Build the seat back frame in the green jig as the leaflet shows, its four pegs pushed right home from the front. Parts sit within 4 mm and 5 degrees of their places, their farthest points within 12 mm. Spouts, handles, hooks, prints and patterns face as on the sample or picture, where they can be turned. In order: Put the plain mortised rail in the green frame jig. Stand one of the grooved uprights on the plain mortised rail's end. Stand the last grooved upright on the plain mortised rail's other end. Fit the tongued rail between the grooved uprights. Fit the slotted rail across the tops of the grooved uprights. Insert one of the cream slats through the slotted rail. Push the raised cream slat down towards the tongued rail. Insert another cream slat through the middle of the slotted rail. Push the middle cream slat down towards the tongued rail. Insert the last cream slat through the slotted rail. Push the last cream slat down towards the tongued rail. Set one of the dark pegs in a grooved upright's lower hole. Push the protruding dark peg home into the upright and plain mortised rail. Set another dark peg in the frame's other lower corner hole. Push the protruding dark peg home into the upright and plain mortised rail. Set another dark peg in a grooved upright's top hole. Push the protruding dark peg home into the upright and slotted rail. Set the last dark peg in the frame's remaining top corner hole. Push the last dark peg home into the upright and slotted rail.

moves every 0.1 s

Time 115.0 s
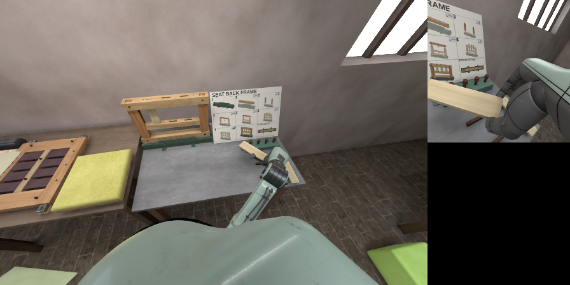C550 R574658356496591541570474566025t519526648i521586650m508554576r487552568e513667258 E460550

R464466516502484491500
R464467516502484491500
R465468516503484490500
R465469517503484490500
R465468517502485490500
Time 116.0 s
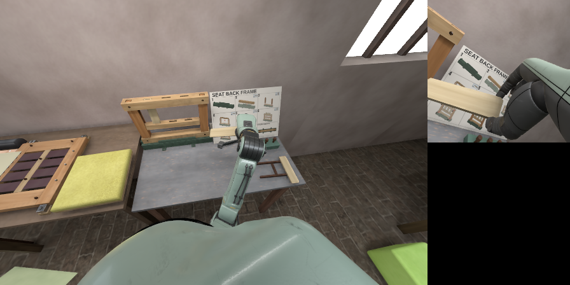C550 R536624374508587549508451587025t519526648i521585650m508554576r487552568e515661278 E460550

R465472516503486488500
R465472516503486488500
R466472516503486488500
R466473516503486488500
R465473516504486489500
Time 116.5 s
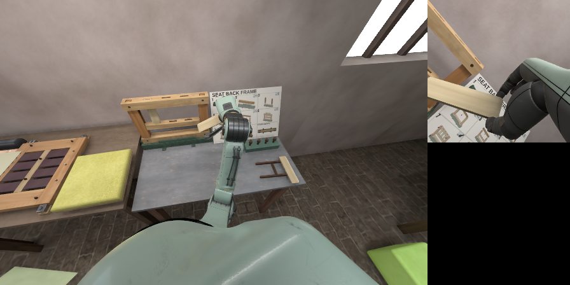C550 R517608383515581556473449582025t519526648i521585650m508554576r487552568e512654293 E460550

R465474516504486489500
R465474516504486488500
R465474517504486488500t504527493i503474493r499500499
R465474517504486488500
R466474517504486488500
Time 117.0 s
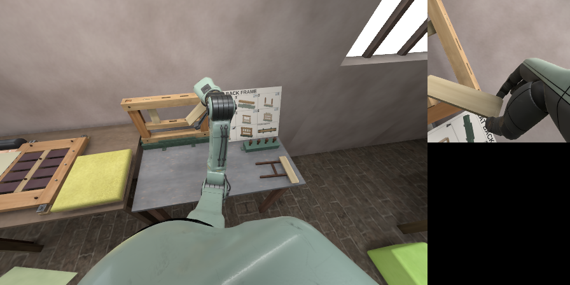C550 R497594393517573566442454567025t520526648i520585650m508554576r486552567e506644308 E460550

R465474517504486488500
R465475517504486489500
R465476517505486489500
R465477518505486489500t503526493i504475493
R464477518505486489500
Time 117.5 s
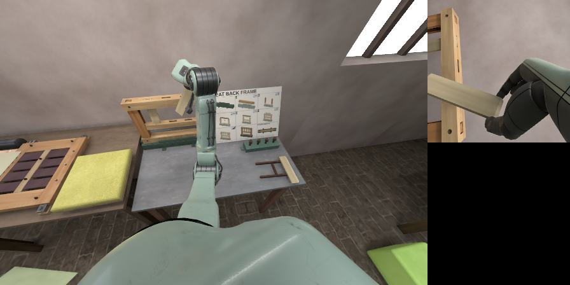C550 R478580403514564575417466545025t521525648i520585650m508554576r486552567e498631320 E460550

R464477519505486489500
R463477519505485490500t502527493
R463478519505485490500
R464480520506485490500t502528493i504473493
R464482521506485491500
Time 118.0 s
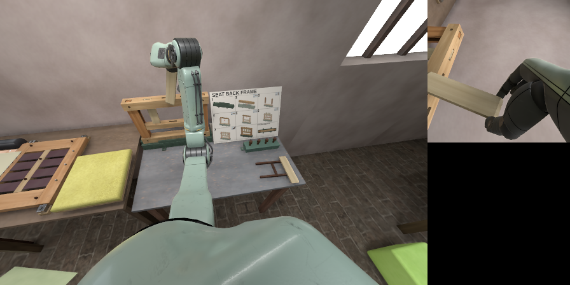C550 R457567414505555584403482517025t521526648i520586650m508554576r486552567e489616330 E460550

R464485520506485491500
R468490519506486492500t501527493i503474492
R473495516506487493500t501525494i503475493
R482500512506488495500t501524494
R489505507505491496500
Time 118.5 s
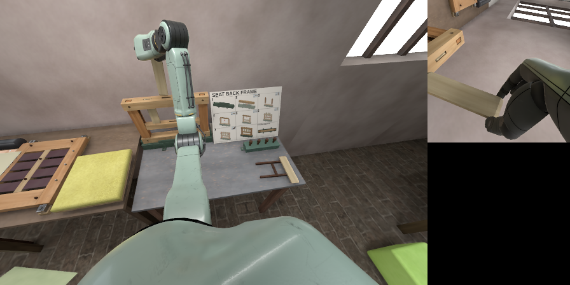C550 R440563423490546588400497491025t520526648i519586650m508554576r486552567e484606334 E460550

R496507504504494498500t502525494i504476494
R499507501503496499500
R500504500502497499500
hold
hold
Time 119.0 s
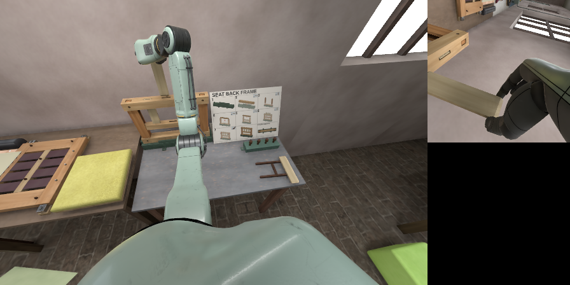C550 R439565425485542590401500483025t520526648i520586650m508554576r486552567e484608333 E460550

R501504499
R501507499499499499500
R500507500
R500505500500500499500
R500504500
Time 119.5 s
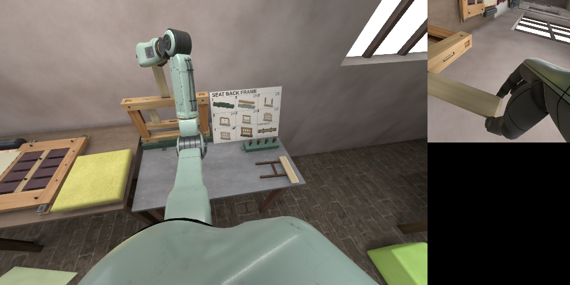C550 R439568424485543589402501483025t520526648i520586650m508554576r486552567e484609333 E460550

R500503499
R500503499
R500503500
R500502500
hold
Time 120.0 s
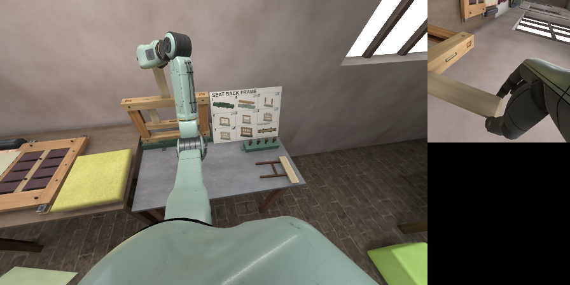C550 R439569424485542589402502483025t520526648i520586650m508554576r486552567e484610332 E460550

hold
hold
R500506501
R500512500
R500516500
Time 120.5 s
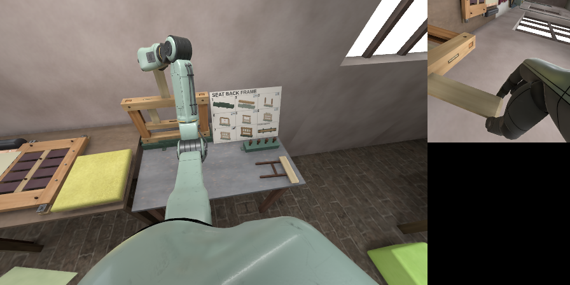C550 R439572424485542589401501483025t519526648i520586650m508554576r486552567e484612332 E460550

R500518501
R500519501
R500521501
R500521501
R500521501
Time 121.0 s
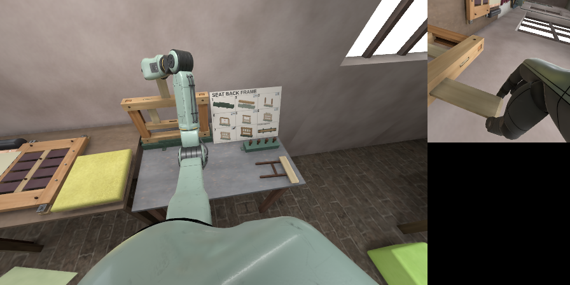C550 R439581424485542589402501483025t519526648i520586650m508554576r486552567e485619328 E460550

R500520501
R500521501
R500521500
R500521500
R500521501
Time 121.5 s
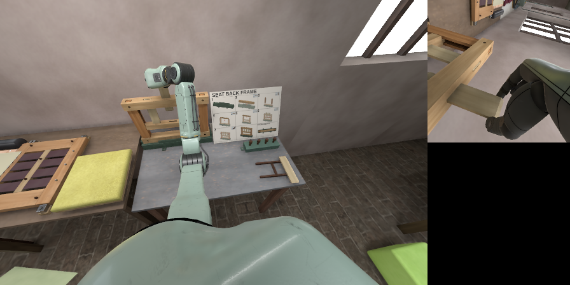C550 R439591424485542589402501483025t519526648i520586650m508554576r486552567e486625324 E460550

R500521501
R500521501
R500521501
R500521501
R500521500
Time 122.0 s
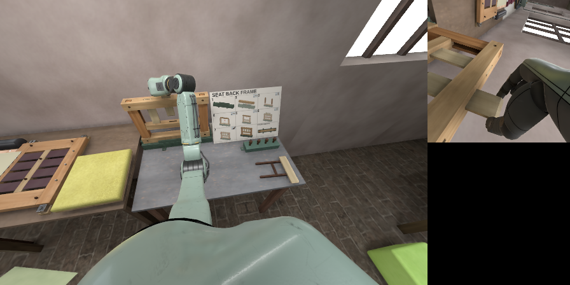C550 R439601424485542589402501483025t519526648i520586650m508554576r486552567e486631320 E460550

R500520500
R500518501
R500517501
R500514501
R500512500
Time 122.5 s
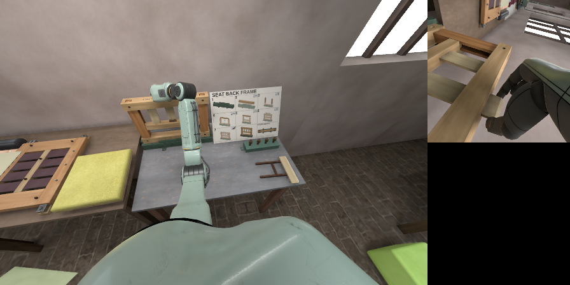C550 R439609424485542589402501483025t519526648i520586650m508554576r486552567e487635317 E460550

R500510500
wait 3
R500502500t501513498i501488498
Rt500499500i500499500
Ri500501500
hold
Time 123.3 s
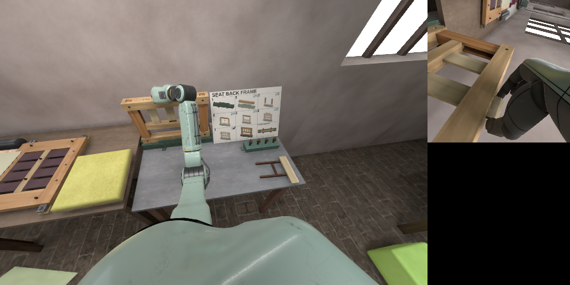C550 R439611424485543589402502483028t518524649i519588650m508554576r486552567e487636315 E460550

Rt501500500i501500500
Rt501499500i501501500
Rt501495500i501504500m500500501r500500501
Rt501495500i500505500m500499506r500498506
Rt500497500i499503500m500498509
Rm500498509r501499506
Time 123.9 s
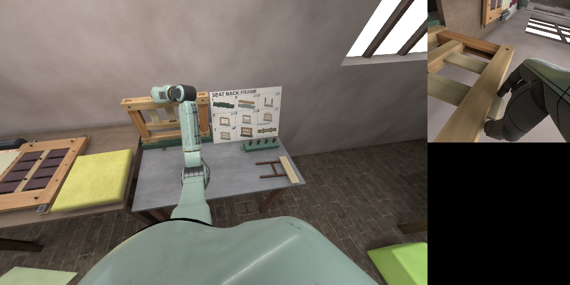C550 R439611424485543589402502483034t519519649i520593650m508552583r486550573e487636315 E460550

R500496500m500500507r501499506
R500490500t500501500r500499506
R501487500m500501503r500499504
R502487500501500499500
R507490502503500498500
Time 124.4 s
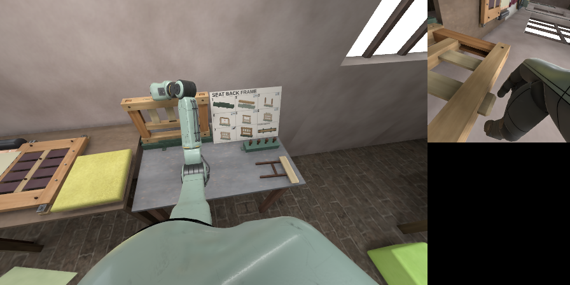C550 R440605424485542590402503483033t519520649i519593650m508552589r487548579e487634317 E460550

R515494504505500497500
R519498504506499497500
R517499503506499497500
R512502503504500498500
R505507501
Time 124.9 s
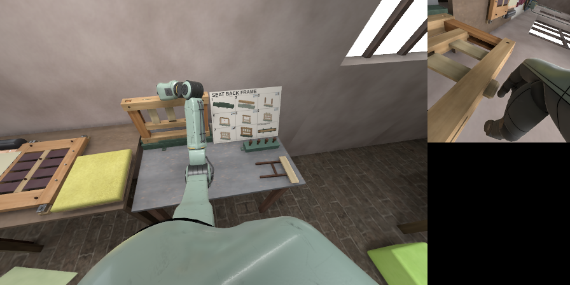C550 R448605426487534593402509483033t519520649i519593650m508553589r487548579e490635317 E460550

R501510500
R500511500
R500513500500500499500
R500514500
R499514501i501500500
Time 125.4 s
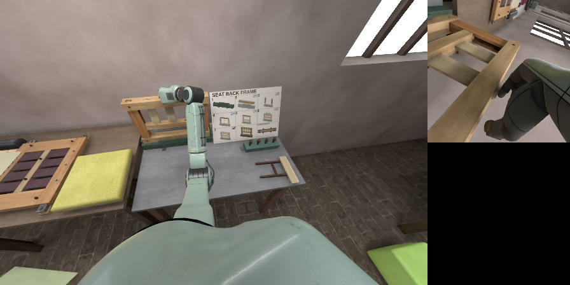C550 R448610427487533593402509483033t519520649i519593650m508553589r487548579e491638315 E460550

R499513501
R500510500
R500508500i502500500
hold
hold
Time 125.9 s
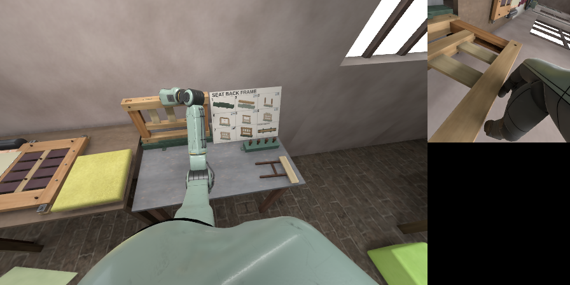C549 R448611427487533594402508483033t519520649i519593650m508553589r487548579e491639314 E460550

R499500500t500498500i502500500
R500492500498500499500i502501500
R501486500497503500500i502501500
R504484497496506502500
R512488490495509505500i499500500
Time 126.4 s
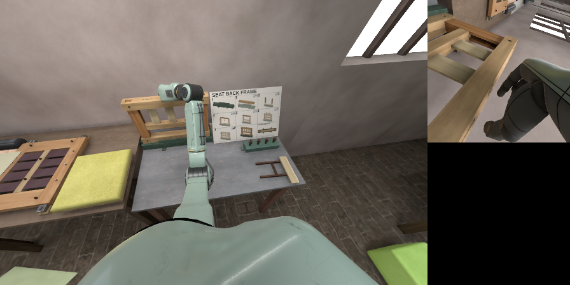C550 R450606425491537592401505489035t519518648i521594650m508553589r487548579e491637315 E460550

R521493484495512508500
R530500479496514510500
R537505476496514511500
R541510474497514512500
R543513474497514513500
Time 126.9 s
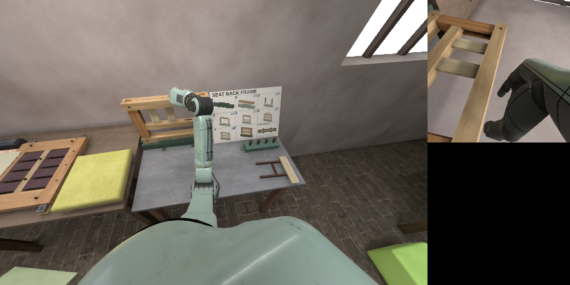C550 R469609413506544589402485515036t519518649i520594650m508553589r487548579e496647305 E460550

R543515474497513513500
R543516475497513513500
R542518476497513514500
R542518477496512514500
R542518477496512514500
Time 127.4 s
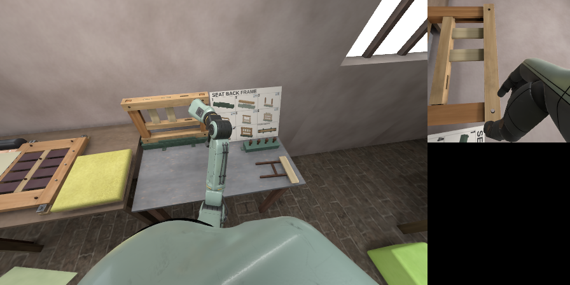C550 R493618399514553584416462538036t519518649i520594650m508553589r487548579e504658287 E460550

R542517478496512514500
R541518478496512514500
R540518479496512514500
R540518480496511514500
R540519481496511514500
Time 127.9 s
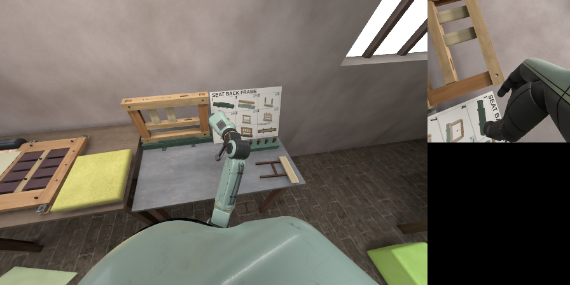C550 R515628387515563576439445557036t519518649i520594650m508553589r487548579e508665270 E460550

R540519481496512514500
R539518481495512515500
R538518482495511514500
R538519482495511514500
R539518483495512514500
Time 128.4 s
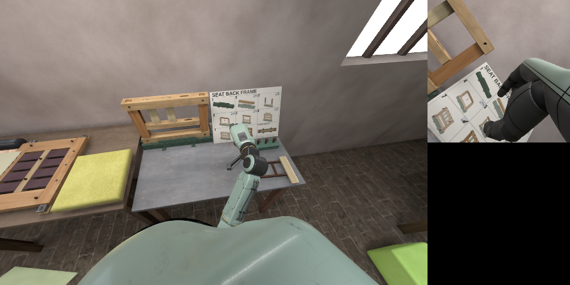C550 R537639377510573568470438572036t519518649i520594650m508553589r487548579e509667260 E460550

R538518483495512513500
R538519483495512513500
R538519484495513513500
R537518484496513513500
R537519485496513513500
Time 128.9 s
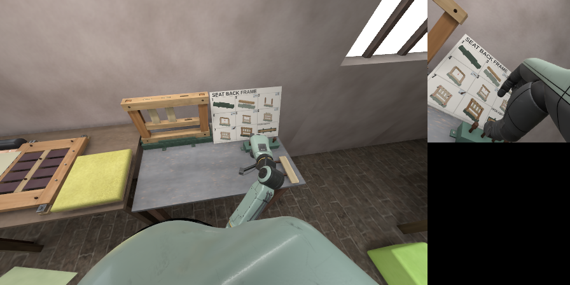C550 R557649367505580559504440580036t519518649i520594650m508553589r487548579e510668255 E460550

R537519485495513513500
R536519485495513513500
R536518485495514512500
R537519486495514511500
R536518486495514511500
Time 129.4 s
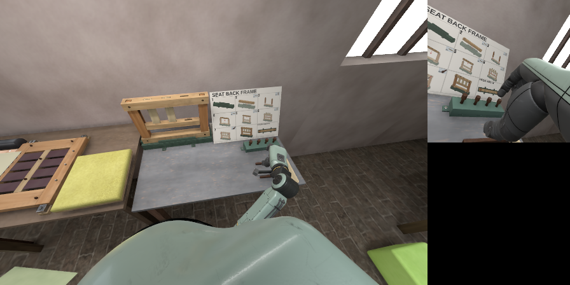C550 R577660359498586552537453580036t519518649i520594650m508553589r487548579e514667254 E460550

R536519486496514511500
R535519487496515511500
R535519487495515511500
R535518488495515510500
R535519488496516509500
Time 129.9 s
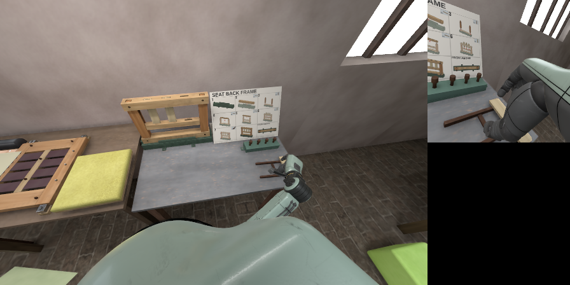C550 R597671352493589546567470568036t519518649i520594650m508553589r487548579e520666256 E460550

R534519488496516509500
R533519489496516508500
R532519490496517508500
R532519490496517508500
R531520491496517507500
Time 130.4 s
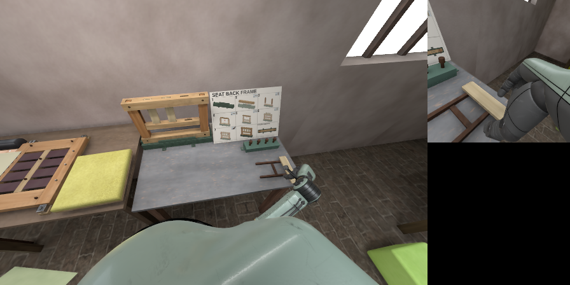C550 R615682345491590542588488545036t519518649i520594650m508553589r487548579e527664259 E460550

R530519492497517506500
R526519493497516505500
R522517495498515505500
R516514497499513504500
R511511498499511502500
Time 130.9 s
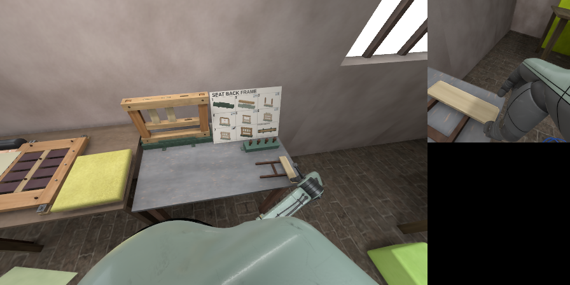C550 R627691342493591542598499519036t519518649i520594650m508553589r487548579e532661263 E460550

R505508499499508501500
R502505500500506501500
hold
R500501500
hold
hold
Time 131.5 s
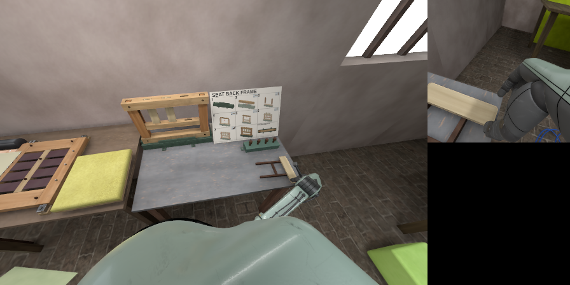C550 R629693342495591542599500512036t519518649i520594650m508553589r487548579e532661263 E460550

R500506501
R500513501
R499517502
R499518502
R499517502
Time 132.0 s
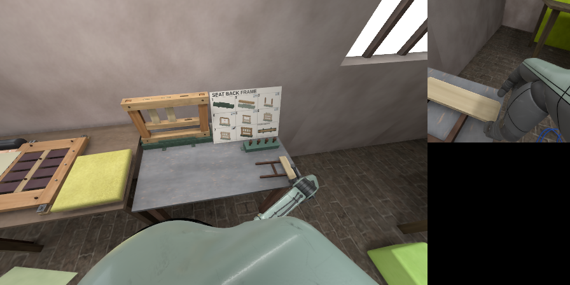C550 R628700343495591542599500512036t519518649i520594650m508553589r487548579e531661263 E460550

R500513501
R500507501
hold
hold
hold
Rt500504500i500497500
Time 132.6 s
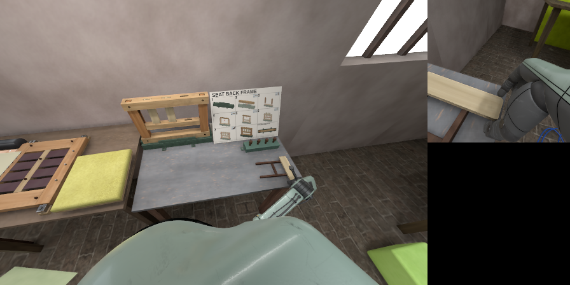C550 R628704344495591542599500512035t519518649i520594650m508553589r487548579e531661263 E460550

Rt500507500i500493500
Rt500510500i500491500
Rt500504500i500495500
Rt500499500i500499500
Rt501509498i502490498m500500498r500500499
Rt502520495i503480495m500499496r500500496
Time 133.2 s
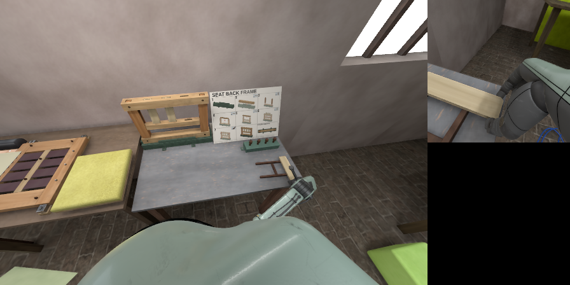C550 R628704344495591542599500512025t520525648i520587650m508553588r487548579e531661263 E460550

Rt502527493i504473493
R500497500m500500496r500500496
R500491500t502527494i504473493m500500496r500500497
R499484500500498500500t502527493m500500496r500500497
R497478500500495499500m500500496r500501497
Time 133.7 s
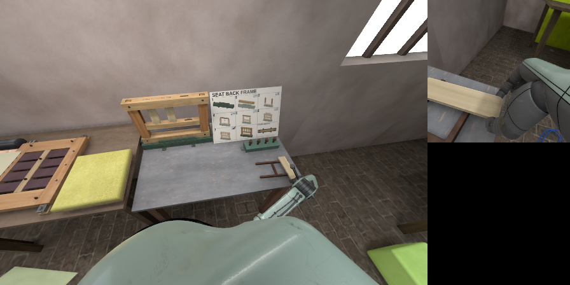C550 R628699344494591542599500514024t519526648i521586650m508552582r487549573e531661263 E460550

R494472502500492497500
R489467504500489495500t503527493m500500496r500501497
R482463506500487494500
R476461508501485493500m500501497r500501497
R473461510502484492500
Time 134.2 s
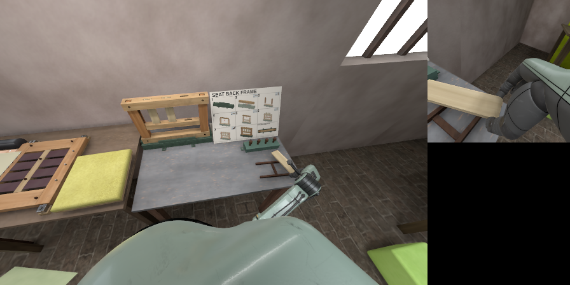C550 R619679347495591541592488537024t519526648i521586650m508553576r487550568e530662262 E460550

R471463512502483491500
R470465514501483491500
R469466515501484491500
R468467515502484490500
R468468515502484490500t504527493m500501500r500501500
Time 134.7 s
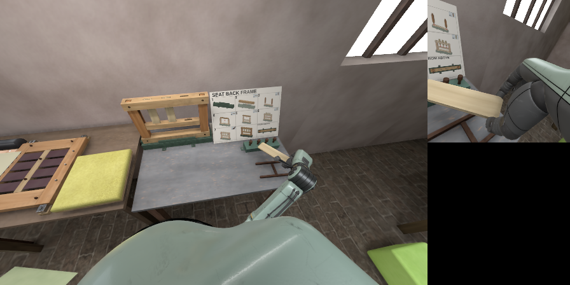C550 R602661354500591542573471562024t519526648i521586650m508553576r487551568e526663262 E460550

R468469516502485490500
R468470517502485490500
R467470517501485489500
R467470517501485489500
R467471518501486489500
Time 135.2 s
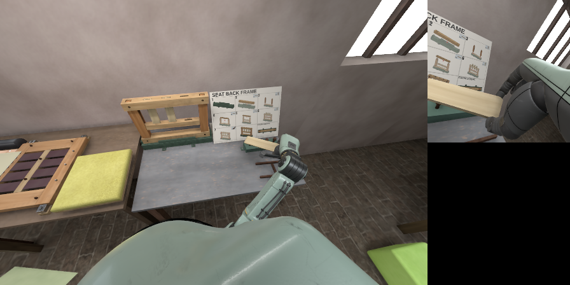C550 R585644363508589545546457578025t520526648i521586650m508554576r487551568e524663266 E460550

R468471518501486489500
R467472518502486488500
R467472518502486488500
R467472518501486488500t505527493i502473492
R467472518501486488500
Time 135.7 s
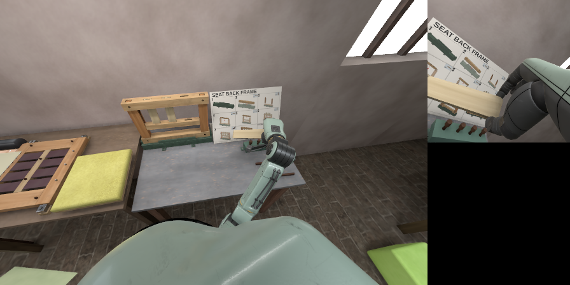C550 R567628373517585550513448585025t521526648i520586650m508554576r487551568e524661273 E460550

R466473519501486488500
R466473519501486488500
R466473519502486488500
R466473519502487488500
R466473519501487488500
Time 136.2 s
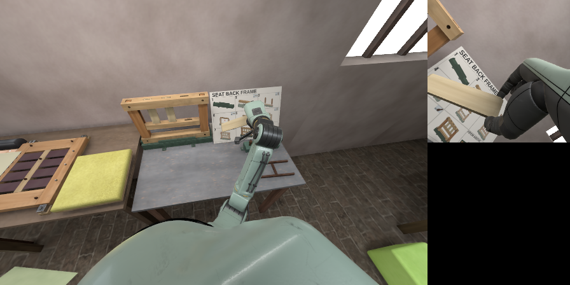C550 R548613384523579556479448582025t522526648i520586650m508554576r487551568e524656285 E460550

R466473519501487488500t501527493i504474493
R465473520502486488500
R465473520502486488500
R465473520502487487500
R465473520502487488500
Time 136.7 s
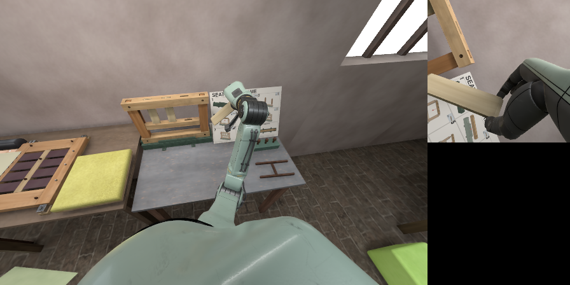C550 R529598396527571565447455572025t521526648i520586650m508554576r487551568e521647301 E460550

R464473520502486488500
R464473520503486488500
R464473520503486488500
R464473520502486489500
R463473521502485489500
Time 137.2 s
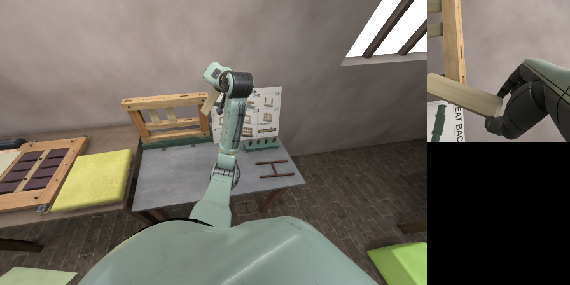C550 R509583407524563574421468552025t521526648i520586650m508554576r487551568e516634316 E460550

R463474521503485489500
R462473521504485490500
R461473521503485490500
R461473520503485491500t500527493i504473493
R461474520504484491500
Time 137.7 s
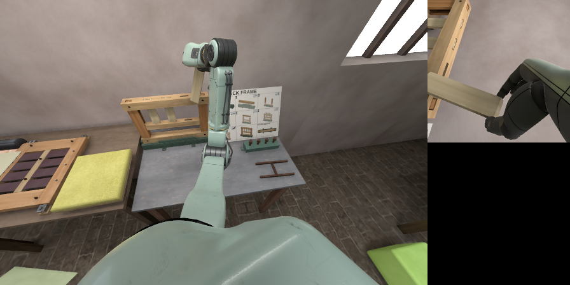C550 R487568419513555583405483526025t520526648i519586650m508554576r487552568e508617329 E460550

R460476519504483492500
R461478519504483493500
R464484516505484494500
R468492512505485495500
R476501508504487496500
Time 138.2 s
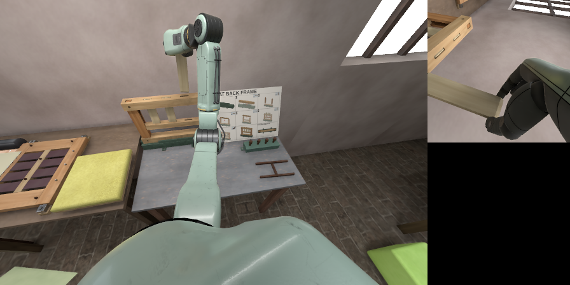C550 R467560428494548588400496496025t519526648i519586650m508554576r487552568e501603336 E460550

R485508504505489497500
R493512501505492498500
R498512500503495498500
R500508499502497499500
hold
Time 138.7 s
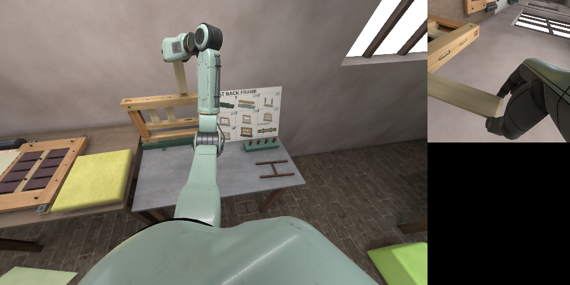C550 R463565429486543589401500484025t519526648i519586650m508554576r487552568e500606335 E460550

R500500500500499500500
R500499500
hold
R500501499
R500503499
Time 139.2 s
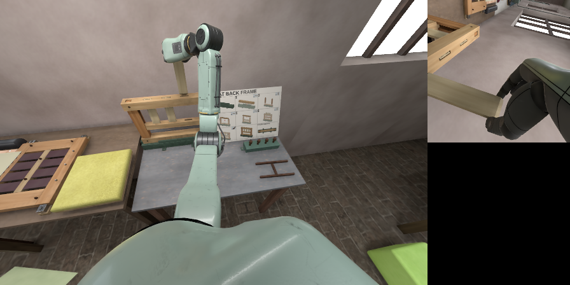C550 R463565429485543589401500484025t519526648i519586650m508554576r487552568e501606335 E460550

R500505500499500500500
R501505500499499500500
R501504500
R501503499
R500503499
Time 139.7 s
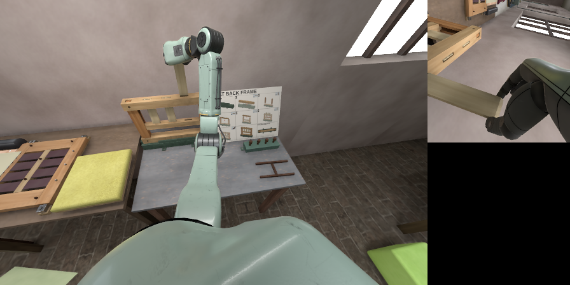C550 R464568429484544589402500483025t519526648i519586650m508554576r487552568e501607334 E460550

R500504500
R500504500
R500504500
R500503500
Rt502526494i504474493
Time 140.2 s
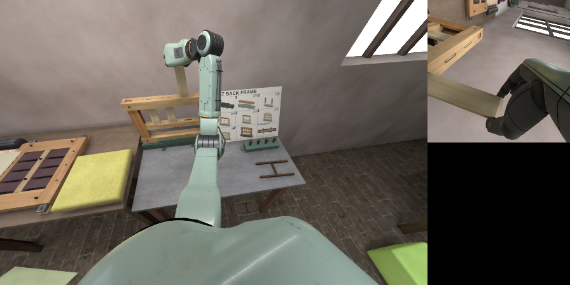C550 R464569429484543589401500483025t519526648i519586650m508554576r487552568e501609334 E460550

hold
hold
R500506501
R500512500
R500517500
R500520501
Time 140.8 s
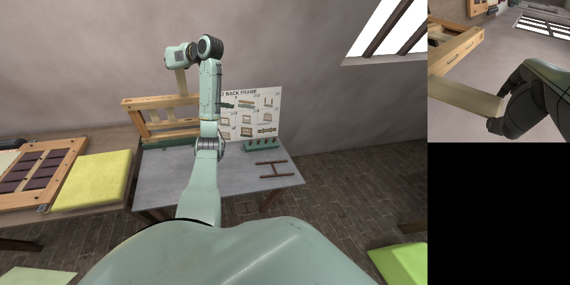C549 R464572429484543589401499483025t518526648i519586650m508554576r487552568e501612333 E460550

R500522502t504525494
R500522502
R500522501
R500522501
R500523501
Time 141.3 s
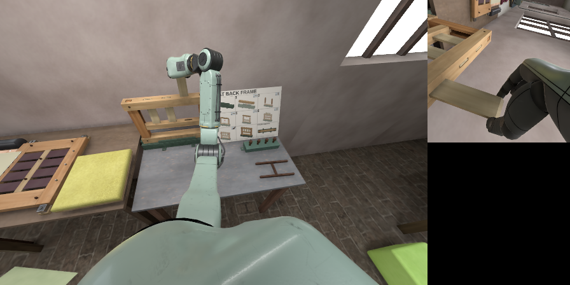C550 R464582429484543589402499483025t518526648i519586650m508554576r487552568e501618330 E460550

R500523502
R500523502
R500523501
R500523501t505526494
R500523501
